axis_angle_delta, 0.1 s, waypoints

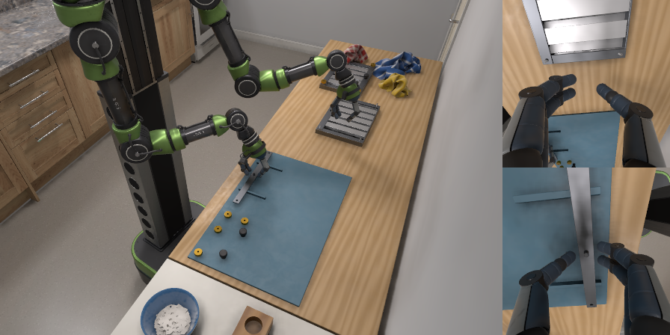R 373 85 901, 0 -1 -100, -99 -17 0, 31, tips 0 -24 145, 12 24 147, -12 24 147. L 541 476 997, 0 -1 -100, 100 -4 0, 30, tips 0 24 145, 12 -23 146, -12 -23 147. Base. Camera 956 -752 1904, -42 59 -69, 82 58 0

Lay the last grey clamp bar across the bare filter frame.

right position: -0.1 0.0 -1.3; gripper: 3.1; thumb: 0.0 0.0 0.0; index: 0.0 0.0 0.0; middle: 0.0 0.0 0.0
left position: 0.0 0.0 0.0; rotation: 0.38 -0.09 0.92 0.6; gripper: 2.9; thumb: 0.0 -0.1 0.0; index: 0.0 0.0 0.0; middle: 0.0 0.1 0.0
base: 0.0 -0.1 0.0
